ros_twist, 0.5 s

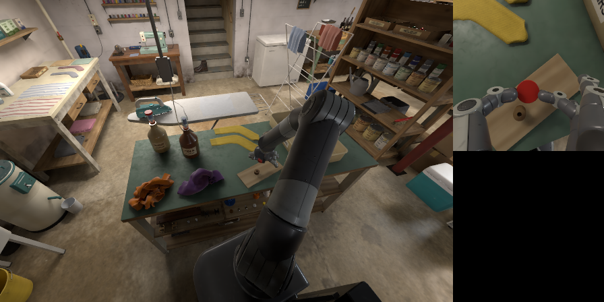R 564 -362 75, 32 -21 -93, -55 -83 0, 36, tips 0 -32 159, 30 102 173, 0 27 160, -30 98 175. Camera 12 124 900, 63 -28 -73, -40 -92 0

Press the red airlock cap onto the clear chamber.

twist: {linear: {x: 0.116, y: 0.171, z: 0.119}, angular: {x: -0.01, y: 0.01, z: 0.27}}
gripper: {position: 0.021}
thumb: {thumb_x: 0.000, thumb_y: 0.000, thumb_z: 0.000}
index: {index_x: 0.000, index_y: -0.008, index_z: 0.004}
middle: {middle_x: 0.000, middle_y: 0.000, middle_z: 0.000}
ring: {ring_x: 0.000, ring_y: -0.006, ring_z: 0.002}
